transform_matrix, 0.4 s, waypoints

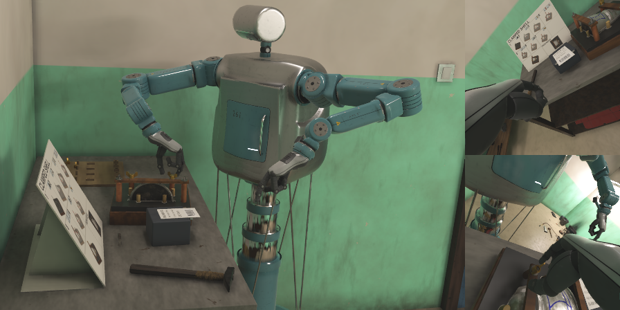R 405 -76 965, -1 0 -100, -48 88 1, 22, tips 15 21 124, 16 72 125, 6 44 74. L 379 359 988, 0 0 -100, -95 30 0, 0, tips 33 -78 95, 29 -110 121, 5 -40 64. Base. Camera 1661 1331 1535, -72 -65 -26, -68 73 6
right matrix: -0.879 -0.477 -0.011 0.405 -0.477 0.879 0.000 -0.076 0.009 0.005 -1.000 0.965; gripper: 0.022; thumb: 0.015 0.021 0.124; index: 0.016 0.072 0.125; middle: 0.006 0.044 0.074
left matrix: -0.301 -0.954 0.002 0.379 -0.954 0.301 -0.001 0.359 0.000 -0.002 -1.000 0.988; gripper: 0.000; thumb: 0.033 -0.078 0.095; index: 0.029 -0.110 0.121; middle: 0.005 -0.040 0.064
base: 0.000 0.000 0.000

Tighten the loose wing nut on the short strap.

right matrix: -0.884 -0.468 -0.004 0.401 -0.468 0.884 0.007 -0.070 0.001 0.009 -1.000 0.963; gripper: 0.025; thumb: 0.015 0.020 0.124; index: 0.015 0.076 0.125
left matrix: -0.301 -0.954 0.001 0.379 -0.954 0.301 -0.001 0.359 0.001 -0.002 -1.000 0.988
